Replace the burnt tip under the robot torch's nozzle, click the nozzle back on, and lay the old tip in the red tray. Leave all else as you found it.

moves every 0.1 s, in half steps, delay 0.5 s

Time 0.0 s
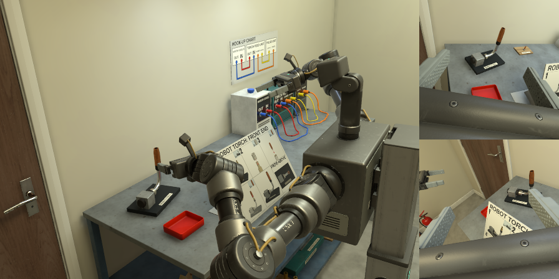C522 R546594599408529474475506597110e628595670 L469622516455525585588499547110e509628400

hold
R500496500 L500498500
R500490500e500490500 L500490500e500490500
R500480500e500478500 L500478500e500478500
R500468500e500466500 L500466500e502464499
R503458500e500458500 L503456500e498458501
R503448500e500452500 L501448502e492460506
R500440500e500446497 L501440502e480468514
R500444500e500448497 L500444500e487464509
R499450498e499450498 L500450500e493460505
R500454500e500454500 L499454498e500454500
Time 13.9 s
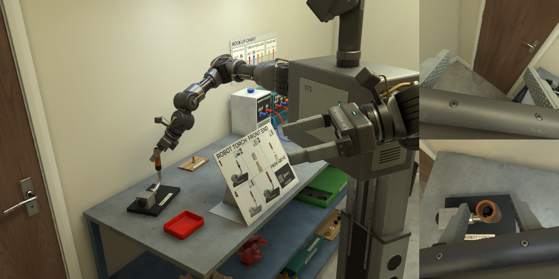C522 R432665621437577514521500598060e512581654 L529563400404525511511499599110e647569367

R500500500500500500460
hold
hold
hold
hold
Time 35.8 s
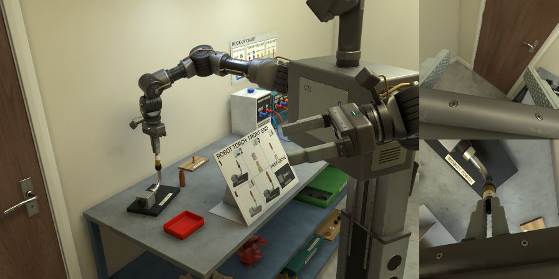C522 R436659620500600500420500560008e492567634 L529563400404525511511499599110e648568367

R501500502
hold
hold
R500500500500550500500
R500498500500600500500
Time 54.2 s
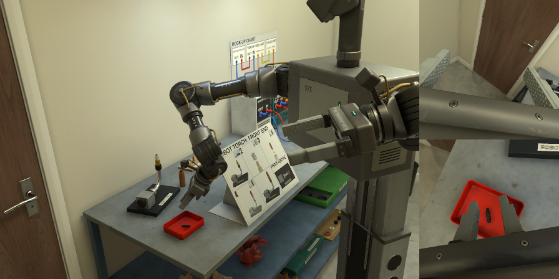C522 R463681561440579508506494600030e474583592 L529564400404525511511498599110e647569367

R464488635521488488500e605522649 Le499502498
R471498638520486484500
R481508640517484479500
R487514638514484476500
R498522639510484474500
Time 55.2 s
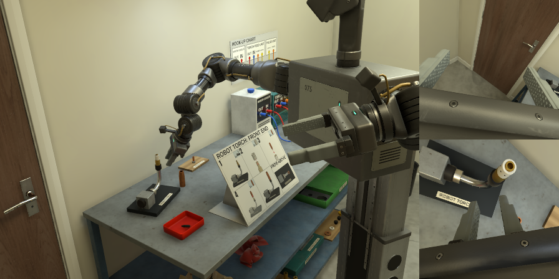C522 R447668622453585523481464591030e510578653 L529563400404525511511499599110e647569367

R548538625494480469500
R554538620491480472500
R559538619487480474500
R560540615485480474500
R560538615486480476500
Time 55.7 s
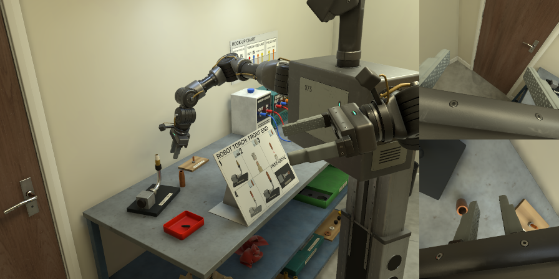C522 R453676653472594520460470587030e522580660 L529563400404525511511499599110e647569367

R552534604487480480500
R537526583490482487500e454554468
R522520554492486493500
R510512525
R503504510
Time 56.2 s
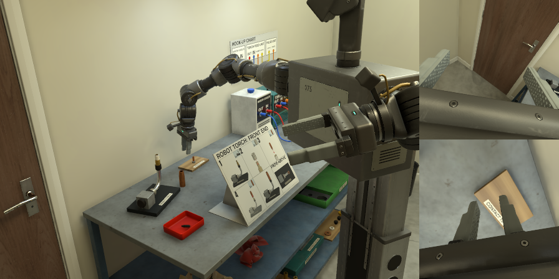C522 R466685682492599507442490581030e519583658 L529563400404525511511499599110e647569367

hold
hold
hold
hold
hold
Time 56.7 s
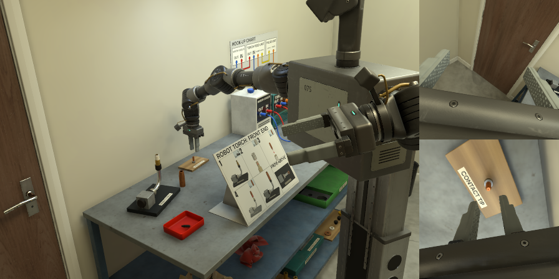C522 R472691697500600499432500574030e512592653 L529563400404525511511499599110e647569367

R499500498
hold
hold
R491516492
R483532485
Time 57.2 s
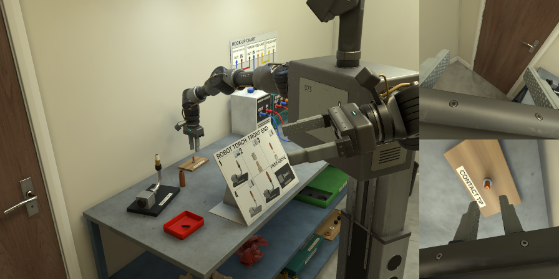C522 R472691697500600500433500574030e512592653 L529563400404525511511499599110e647569367

R483544485
R491546492
R498546497
R499540498
R500526500
hold
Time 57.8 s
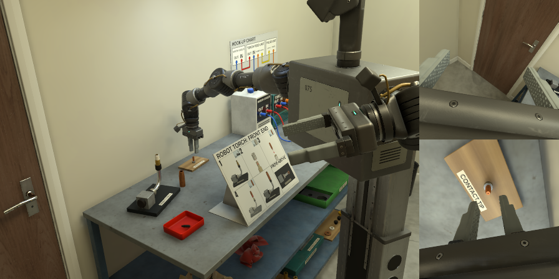C522 R470694695500600500433500574030e510597650 L529563400404525511511499599110e647569367

hold
R500498500500500500470
hold
hold
hold
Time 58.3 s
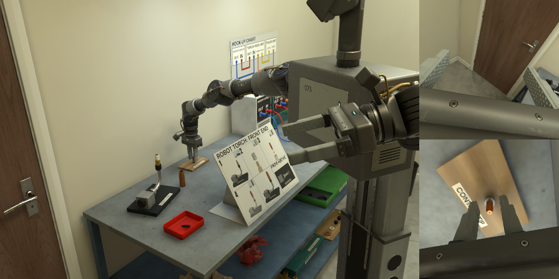C522 R470703694500600500433500574030e509605646 L529563400404525511511499599110e647569367

hold
hold
hold
hold
R500490500
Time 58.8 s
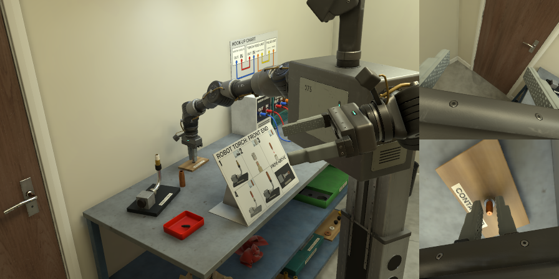C522 R470703694500600500433500574009e509605646 L529563400404525511511499599110e647569367

R500478500
R500466500
R499458496500498500500
R492446486500492500500
R482436471500484500500
R468424449500476500500
R455416431499468498500
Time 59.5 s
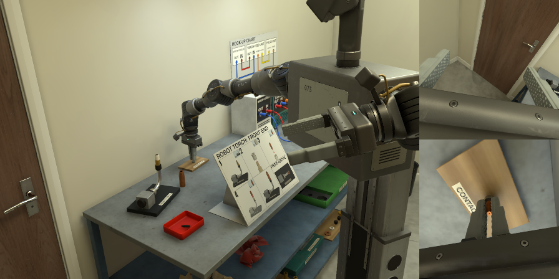C522 R470701694500600500433500574008e509601648 L529563400404525511511499599110e647569367

R443416415499464498500
R440422407500462497500
R438430401502462499500
R439434397500462500500
R444438394499462498500
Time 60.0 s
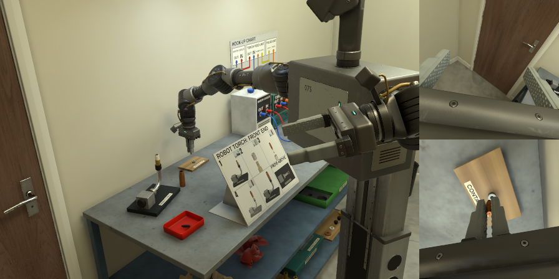C522 R465687688499600500425499566008e511586653 L529563400404525511511499599110e647569367

R449442390499462498500
R451444386500460500500
R457448384500460500500
R461448380499460498500
R465452382499460498500e461464457
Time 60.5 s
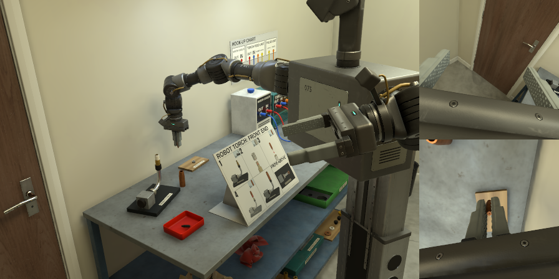C522 R451669665500600500408499540008e506577650 L529563400404525511511499599110e647569367

R469454390499460498500e464456454
R474462403500462500500 Le500500500
R482478432500472500500
R490496462498482501500
R497506487
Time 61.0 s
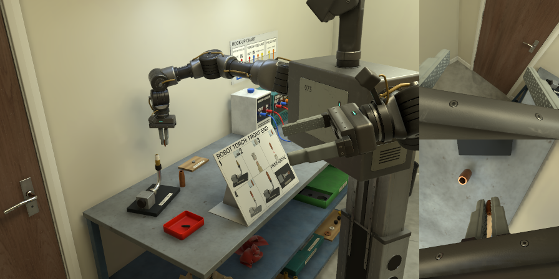C522 R441656638500600500400500508008e498570642 L529563400404525511511499599110e647569367

hold
hold
hold
hold
hold
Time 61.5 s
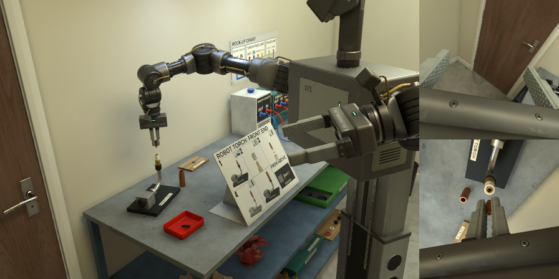C522 R436650621500600500401500484008e493565635 L529564400404525511511498599110e647569367

R500516497
R499530496
R499534496
R499528498
R500522500500500500500
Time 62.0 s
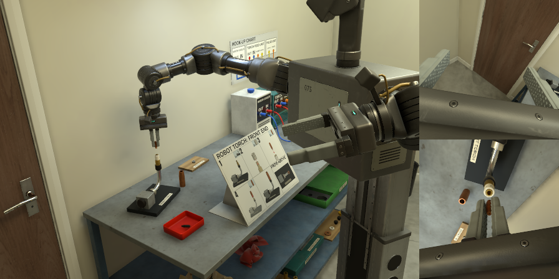C522 R436651621500600500401500484008e493565635 L529564400404525511511499599110e647569367

R501520502500508500500
R500512500500550500500
R499506498500596500500
R500506500500628500500
R500506500500636500500
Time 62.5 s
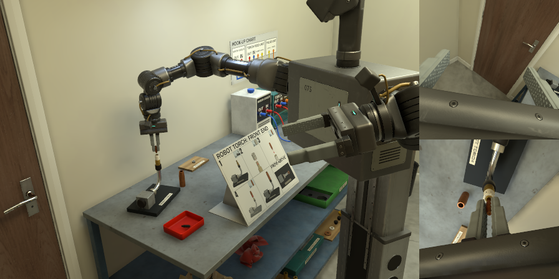C522 R436657620500600500401500484008e492568634 L529563400404525511511499599110e647569367

R500506500500638500500e500506500
R500506500500638500500
R502506499500638500500e499500498
R502506499500638500500 Le500500500
R502506499500636500500e501500502
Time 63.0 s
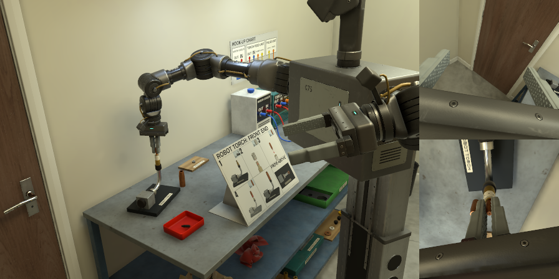C522 R436658620500600500410500544008e492571635 L529563400404525511511499599110e647569367

R502506499500636500500e501500502
R503506498500638500500
R503506498500640500500e501502502
R502504496499638498500
R502504496499638498500e499496498
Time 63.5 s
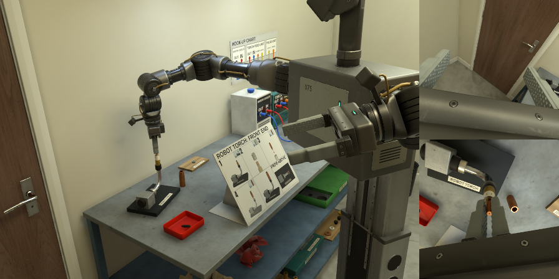C522 R436658621500600500500500600008e492572635 L529563400404525511511499599110e647569367

R502504496500638500500
R502504496500636500500e501500502
R501504494498638501500e501502502
R501504494498638501500 Le500502500
R501504494498640501500e501500502
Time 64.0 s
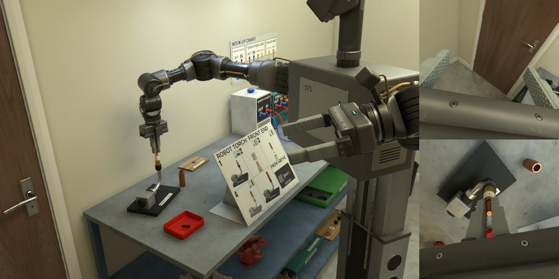C522 R436658621500600500590500543008e492572635 L529563400404525511511499599110e647569367

R499504496498636501500 Le496506498
R499504496498638501500e499492496
R499504496498638501500 Le495510497
R499502496498638501500
R498502497498630501500
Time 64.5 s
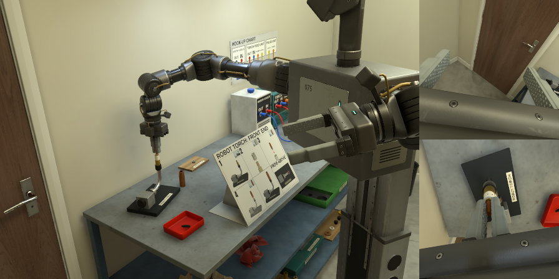C522 R437658621500600501578501438008e492572635 L529563400404525511511499599110e647569367

R498502497498586501500
R498502497500542500500
hold
hold
hold
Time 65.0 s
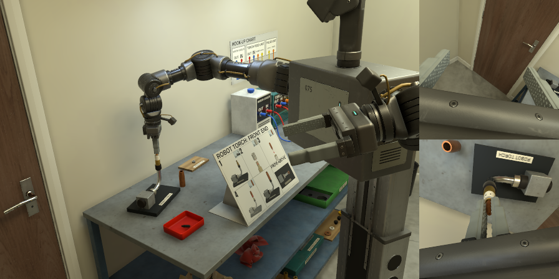C522 R437658620500600500479500402008e492572635 L529563400404525511511499599110e647569367

R499502498500500500514
R499502498500500500512
hold
R499502498
hold
hold
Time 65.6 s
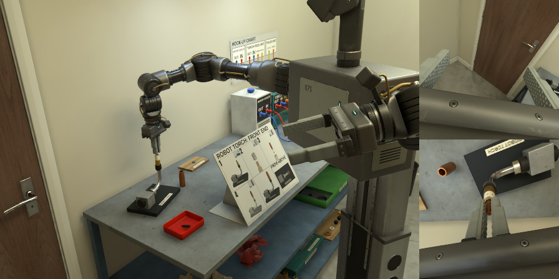C522 R437658620500600500452500412008e492573635 L529563400404525511511499599110e647569367

R500500500498472501500
R500500500498426501500e500488497
R500500500500386500500 Le501498502
R500498500500366500500
R500498500500362500500
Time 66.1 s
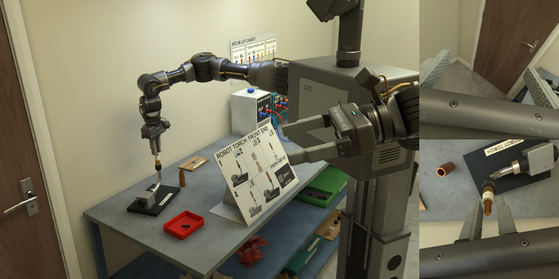C522 R436659620500600500452500412020e492573635 L529563400404525511511499599110e647569367

R501498502500364500500
R500500500500362500500
R500500500500364500500e498480494
R500500500500362500500
R500498500500364500500e500492500
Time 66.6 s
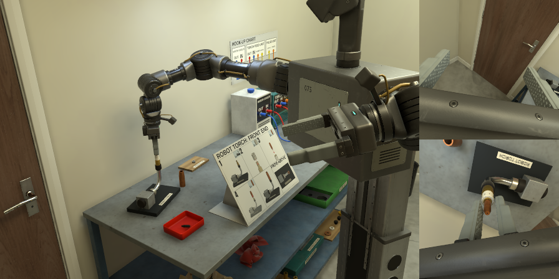C522 R436659620500600500534500406020e492570635 L529563400404525511511499599110e647569367

R500498500500364500500 Le500500500
R501500502500364500500
R500500500500362500500e501500502
R499498498498362501500 Le497502500
R500500500500362500500
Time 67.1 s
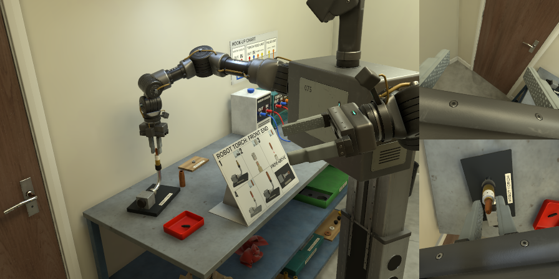C522 R436658620500600500599500489020e492567633 L529563400404525511511499599110e647568367

R500500500500364500500e501502502
R500498500500364500500
R501500502500362500500e504504505
R498500501500362500500 Le500500500
R500500500500364500500e501502502
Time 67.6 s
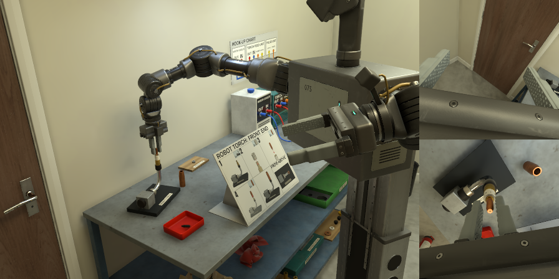C522 R436659620500600500553500585020e492567634 L529564400404525511511499599110e647569367

R500498500500362500500
R503500500500364500500e501510504
R500498500500364500500 Le503496500
R500500500499364498500
R500500500499388498480
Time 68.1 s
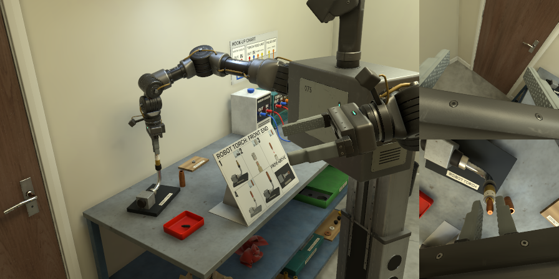C522 R436658620500600500447500585020e492566633 L529563400404525511511499599110e647569367

R500498500500436500500
hold
R500500500
hold
hold
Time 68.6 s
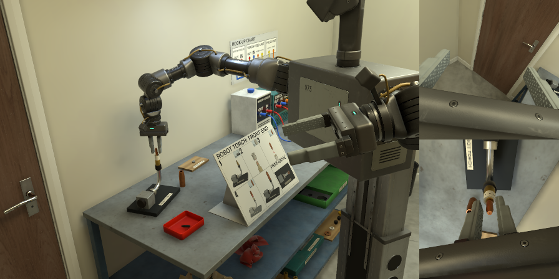C522 R436658620500600500400500493020e492566633 L529563400404525511511499599110e647569367

R500500500500526500500
R500500500500574500500
R500500500500616500500
R500500500500634500500
R500500500500636500500
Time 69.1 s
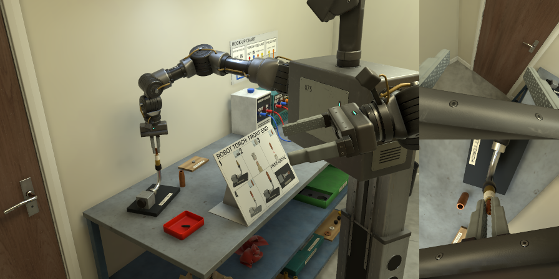C522 R436658620500600500401500484008e492566633 L529563400404525511511499599110e647569367

R502500499500636500500e501508502
R502500499500638500500 Le500500500
R502500499500638500500
R503500498500638500500
R503500498500638500500e500506500
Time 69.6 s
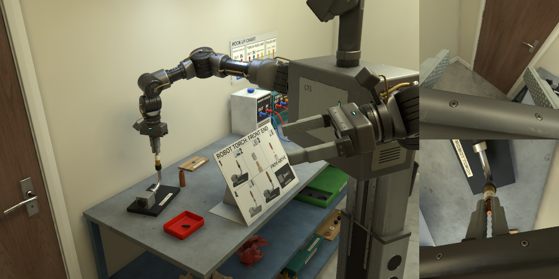C522 R436658620500600500422500563008e492569634 L529563400404525511511499599110e647569367

R503500498500636500500
R503500498500636500500e501500502
R503500495500636500500
R503500495500636500500e500496500
R503500495500636500500
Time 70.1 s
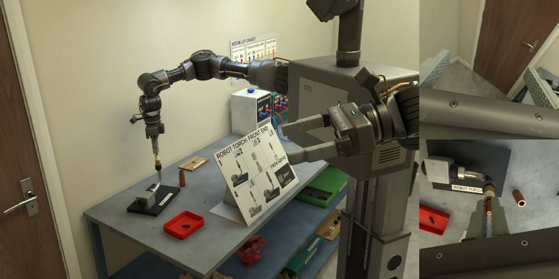C522 R436658621500600500523500597008e492571635 L529563400404525511511499599110e647569367

R501500494499638498500e499496498
R501500494499636498500e499498498
R501500494500636500500
R499500493500636500500e500498500
R498500494498638501500
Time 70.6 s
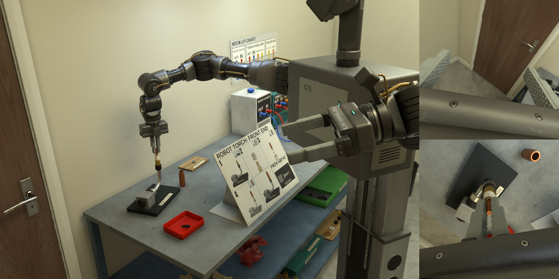C522 R436658621500600501598500522008e492571635 L529563401404525511511499599110e648568367

R498500494498636501500e500494500
R498500494498636501500 Le501498502
R496500495500634500500e499498498
R498500497500636500500e500498500
R498500497501610502514
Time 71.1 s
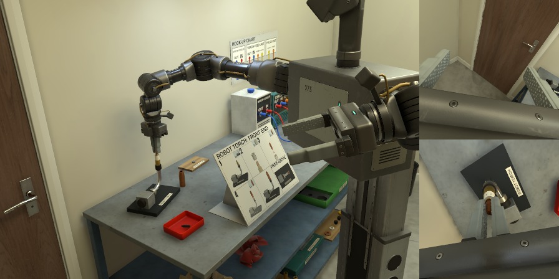C522 R437658621500600500562500422008e492572635 L529563400404525511511499599110e647569367

R496500498501564502512
hold
hold
hold
hold
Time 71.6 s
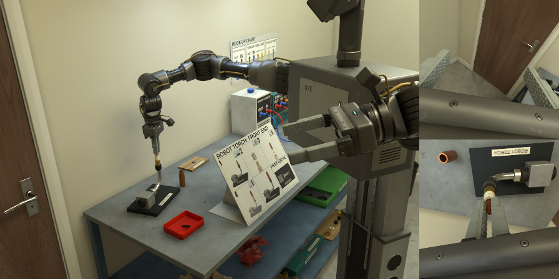C522 R437658620501600500461500408008e492571635 L529563400404525511511499599110e648568367

hold
hold
R502500499498472501500
R502500499498424501500
R501500502500384500500e499482496
